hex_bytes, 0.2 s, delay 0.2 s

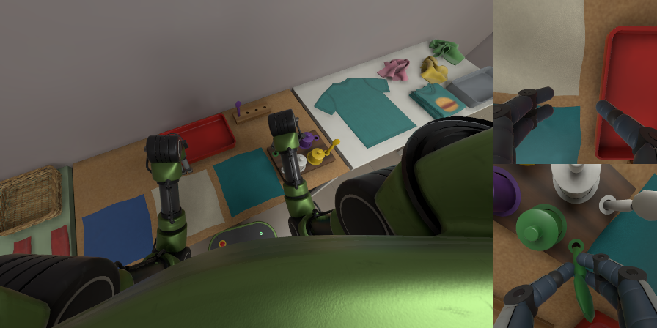R 139 677 408, -1 100 0, -43 0 -90, 2, tips 0 -8 145, 12 11 146, -12 12 146. L -238 643 303, 0 100 0, -34 0 94, 50, tips 0 34 146, 12 -33 146, -12 -33 146. Base. Camera 795, 0 91 42, 100 0 0

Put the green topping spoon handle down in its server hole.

80A7FB817800800800FFF8008008008008008008008008008008008008008008009A1800800800800800800800800800800800800
